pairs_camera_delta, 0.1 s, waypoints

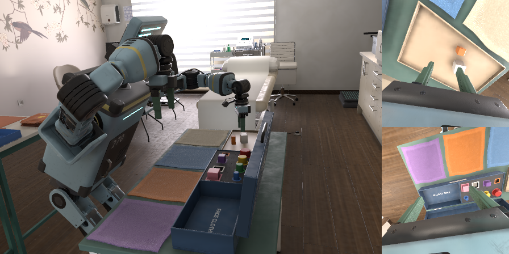R -86 -57 1088, 7 95 32, 29 -32 90, 110. L 256 2 1652, 6 95 31, -4 -31 95, 55. Base. Camera 654, -7 -95 -32

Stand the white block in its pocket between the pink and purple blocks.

R: position x=+0 y=+0 z=+0 | L: position x=+12 y=+4 z=+29 rotation rx=-0.1 ry=-0.9 rz=-0.3 | base forward=+0 left=+0 turn_left=+0.0
